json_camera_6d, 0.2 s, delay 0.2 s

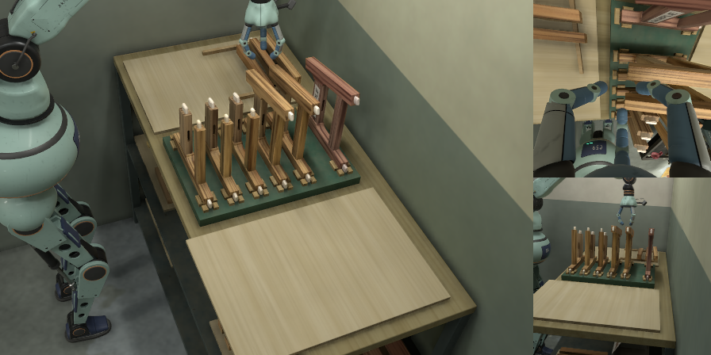R -10 -341 1785, 3 78 63, -4 63 -78, 47, tips 0 -33 147, 27 16 146, -27 16 146. Base. Camera 1315, 7 -69 -72
{"arm": {"position": [-0.010, -0.341, 1.785], "rotation": [0.999, -0.001, -0.050, -0.038, 0.626, -0.779], "gripper": 0.047, "thumb": [0.000, -0.033, 0.147], "index": [0.027, 0.016, 0.146], "middle": [-0.027, 0.016, 0.146]}, "base": [0.000, 0.000, 0.000]}

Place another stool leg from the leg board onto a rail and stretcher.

{"arm": {"position": [-0.014, -0.371, 1.872], "rotation": [0.779, -0.413, 0.472, 0.628, 0.518, -0.581], "gripper": 0.051, "thumb": [0.000, -0.034, 0.147], "index": [0.029, 0.017, 0.147], "middle": [-0.029, 0.017, 0.147]}, "base": [0.000, 0.000, 0.000]}
